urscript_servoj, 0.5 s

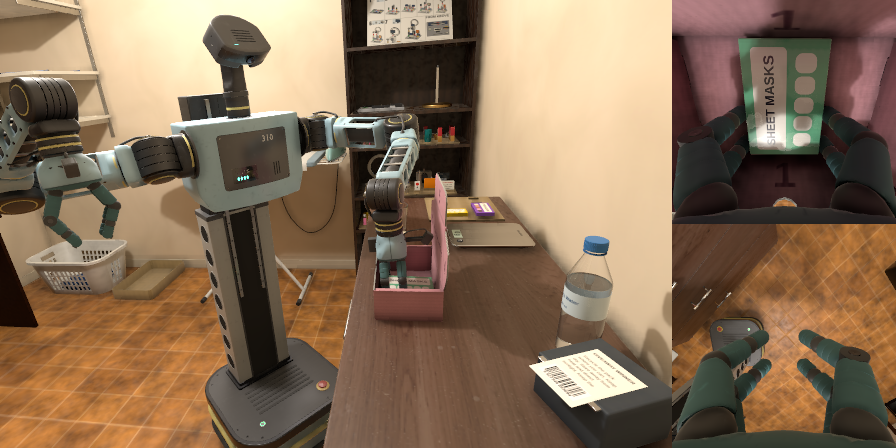R joints 114 105 -79 127 -76 114 -66, 303 -419 1053, 14 1 -99, 2 -100 0, 30, tips 18 -23 131, 19 23 131, -19 23 131, -19 -23 131. L joints 92 27 -107 87 -92 75 15, 513 108 819, 6 6 -100, 69 -73 0, 72, tips 19 44 131, 19 -44 131, -19 -43 131, -19 44 131. Torso joints 631. Base. Camera 1044 -452 1270, -75 56 -36, 62 78 -7
servoj([1.9983, 1.8319, -1.3753, 2.2160, -1.3302, 1.9835, -1.1604]) # right
rq_move(187) # right
set_thumb([0.018, -0.023, 0.131]) # right
set_index([0.019, 0.023, 0.131]) # right
set_middle([-0.019, 0.023, 0.131]) # right
set_ring([-0.019, -0.023, 0.131]) # right
servoj([1.6029, 0.4690, -1.8597, 1.5259, -1.6135, 1.3175, 0.2555]) # left
rq_move(90) # left
set_thumb([0.019, 0.044, 0.131]) # left
set_index([0.019, -0.044, 0.131]) # left
set_middle([-0.019, -0.043, 0.131]) # left
set_ring([-0.019, 0.044, 0.131]) # left
set_torso([0.631])
set_base([0.000, 0.000, 0.0000])

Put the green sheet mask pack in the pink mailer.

servoj([1.9980, 1.8311, -1.3753, 2.2162, -1.3311, 1.9838, -1.1601]) # right
rq_move(185) # right
set_thumb([0.018, -0.024, 0.131]) # right
servoj([1.6030, 0.4680, -1.8603, 1.5254, -1.6143, 1.3181, 0.2560]) # left
rq_move(70) # left
set_thumb([0.019, 0.048, 0.131]) # left
set_index([0.019, -0.049, 0.131]) # left
set_middle([-0.019, -0.048, 0.131]) # left
set_ring([-0.019, 0.048, 0.131]) # left
set_base([0.000, 0.000, -0.0001])
